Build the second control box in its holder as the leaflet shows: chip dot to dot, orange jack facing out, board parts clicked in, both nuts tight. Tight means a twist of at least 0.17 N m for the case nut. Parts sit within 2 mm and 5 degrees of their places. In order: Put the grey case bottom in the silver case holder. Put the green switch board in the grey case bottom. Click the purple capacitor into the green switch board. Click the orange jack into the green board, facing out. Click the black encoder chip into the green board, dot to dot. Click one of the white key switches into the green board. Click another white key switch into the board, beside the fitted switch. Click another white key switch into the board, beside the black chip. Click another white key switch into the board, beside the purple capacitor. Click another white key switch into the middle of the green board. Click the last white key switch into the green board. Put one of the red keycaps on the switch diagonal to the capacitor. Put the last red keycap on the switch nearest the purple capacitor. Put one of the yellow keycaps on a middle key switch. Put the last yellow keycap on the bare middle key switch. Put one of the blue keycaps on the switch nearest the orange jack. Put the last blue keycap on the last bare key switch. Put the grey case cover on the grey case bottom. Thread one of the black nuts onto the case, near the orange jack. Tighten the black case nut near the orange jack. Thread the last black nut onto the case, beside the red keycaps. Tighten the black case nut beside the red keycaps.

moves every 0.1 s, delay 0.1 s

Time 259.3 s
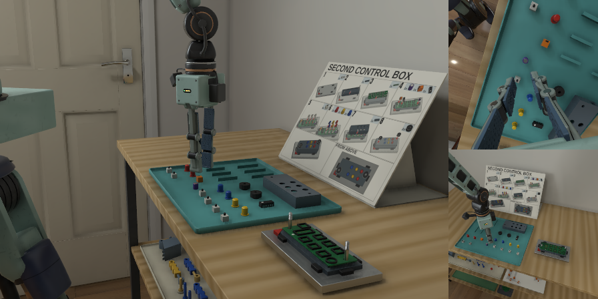C514 R487567493500600499550500587030e438425482

R492511512501491500500
R497509504500495500500
R500505501
hold
hold
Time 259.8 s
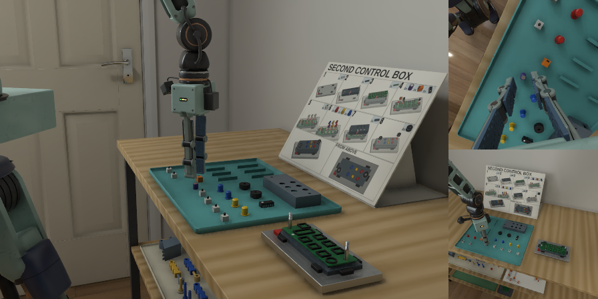C514 R484572498500600500540500592030e439427485

R500500500
R500501500
R500507500
R500512499
R500513499
R500511500
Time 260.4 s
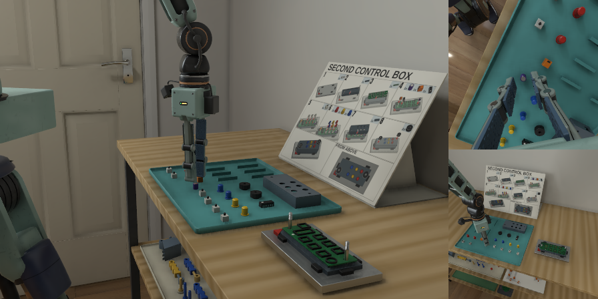C514 R484575497500600500540500592030e441429485

R499508500
R500505500
hold
hold
R499500500500500500470
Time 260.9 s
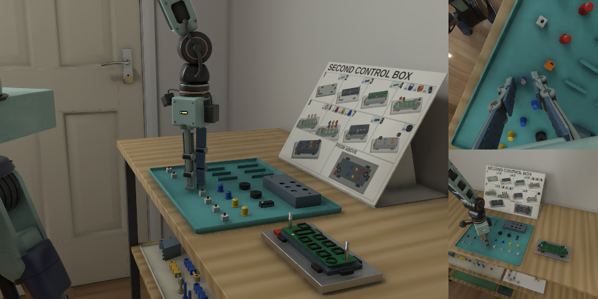C514 R484578497500600500540500592030e443431486

hold
hold
hold
hold
hold
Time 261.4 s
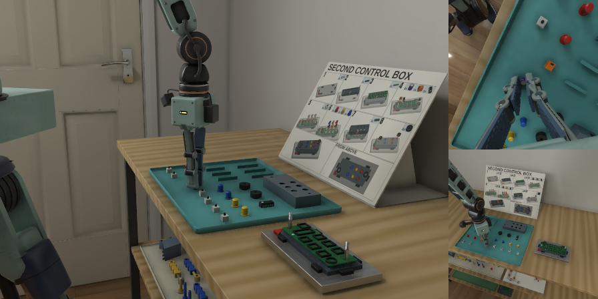C514 R484578497500600500540500592011e443431486

R501499500
R502493497
R504486492
R510484482
R516484471
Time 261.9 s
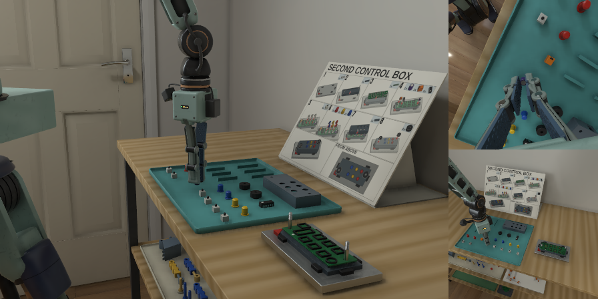C514 R485574495500600500540500592011e442429484

R521485462
R523487457
R525488454
R526489454
R526491453
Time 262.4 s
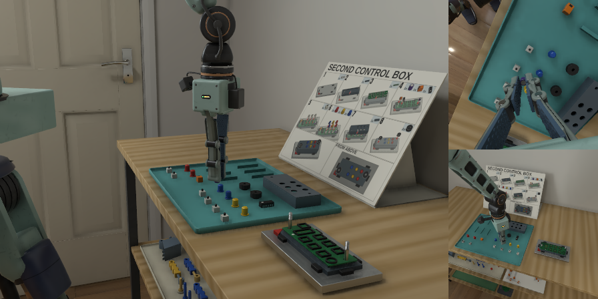C514 R498567473500600500540500592011e444427471

R525492453
R525493453
R526493453
R526494453
R525495454
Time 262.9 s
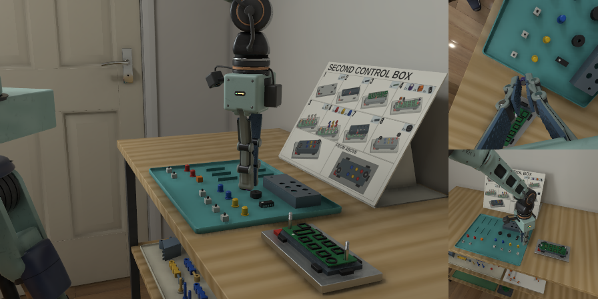C514 R513563448499600500540500592011e450430458

R526495453
R526496452
R526498453
R525498454
R524500456
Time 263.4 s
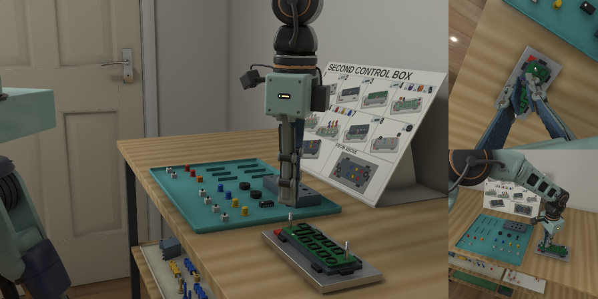C514 R527560422499600500540500592011e457440444

R523502459
R520504465
R515506473
R509509483
R505510493
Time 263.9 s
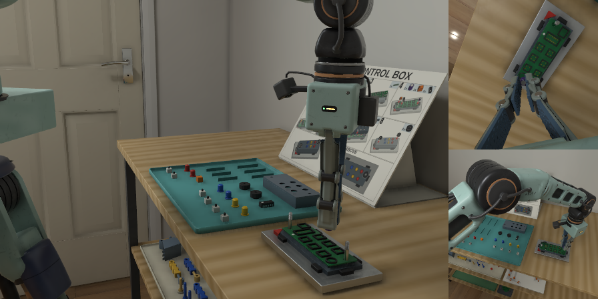C514 R538562404499600500540500592011e463455433

R502506498
hold
hold
hold
R500507501
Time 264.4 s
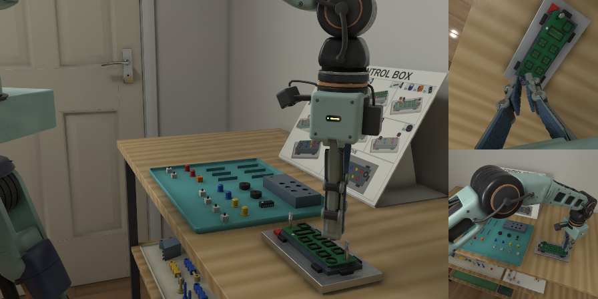C514 R539565403500600500540500592011e464458432

R499514500
R500516500
R500512500
R500509500
R500507500
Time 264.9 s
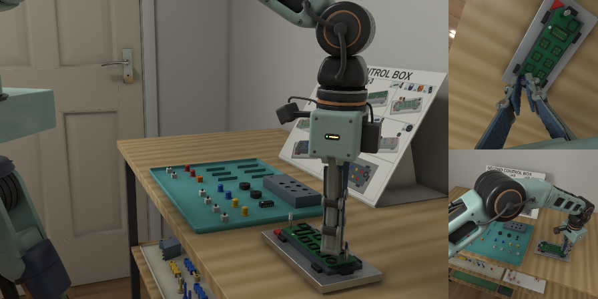C514 R539571403500600500540500592011e465461431

R500505500
R500503500
R500504500
R500505500
R500506500
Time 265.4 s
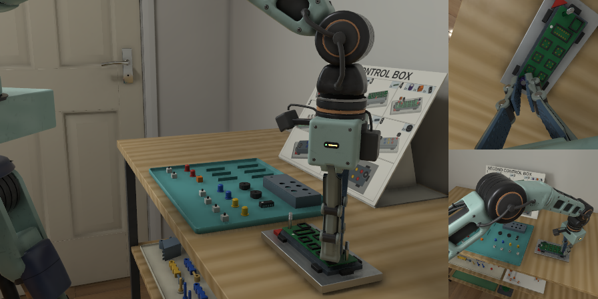C514 R539573403500600500540500592011e466462431

R500508500
R500509500
R500510500
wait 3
R500505500
R500501500500500500510
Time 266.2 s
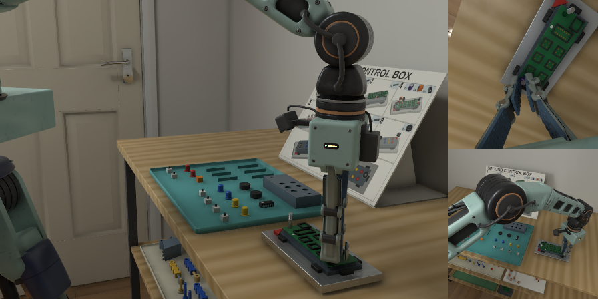C514 R539573403500600500540500592011e466463431

R500501500500500500507
hold
hold
R500498500
R500492501500499500500
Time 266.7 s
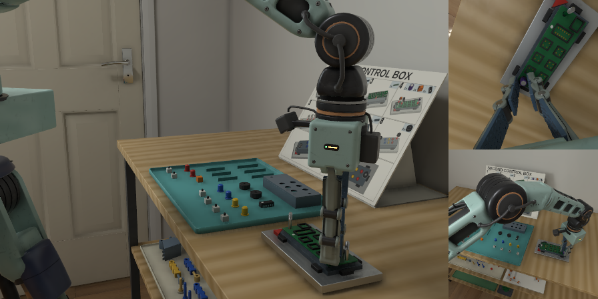C514 R539574403500600500540500592018e466462431

R499485503500497500514
R493483515500493500500
R486485528500489500500
R482487539500489500500
R479490546500490501500
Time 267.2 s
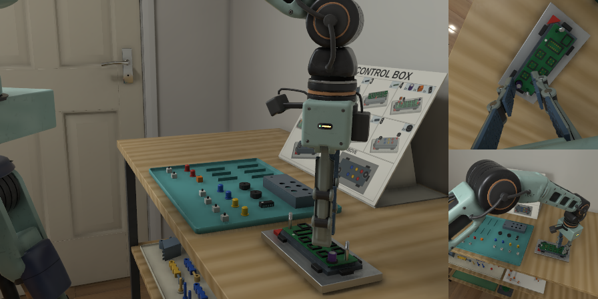C514 R536567409500600500531500595032e463453434

R477494549500491501500
R477496549500492501500
R476497550500492501500
R476498550500493501500
R477499550501494500500e488483526
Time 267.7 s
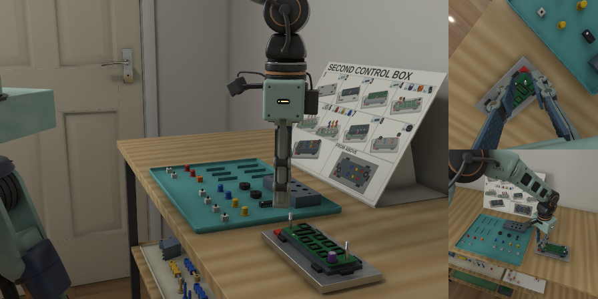C514 R523563435500600499514501599032e455437447

R477499550501494500500
R477500549500493501500
R477501550500493501500
R477502550500494501500
R476502550501494501500
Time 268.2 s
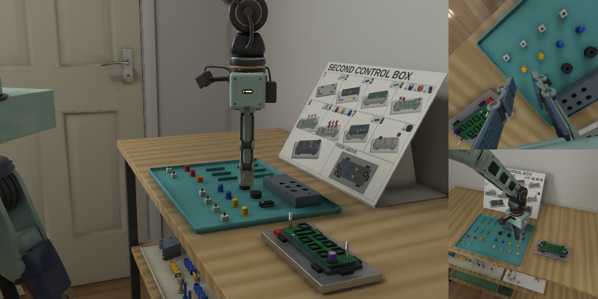C514 R509563462501600499502501600032e448429461

R477502549501493500500
R477504550500492500500
R477505551500492500500
R477506549500492501500
R478506546500492501500
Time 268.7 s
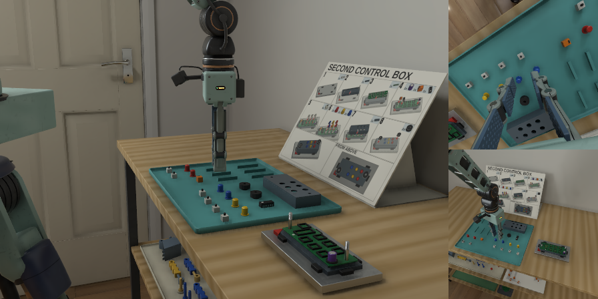C514 R496565489501600499488501599032e442426474

R480507541501491501500
R484509534501491500500
R489510526500491500500
R494510514500493500500
R498509505501495500500
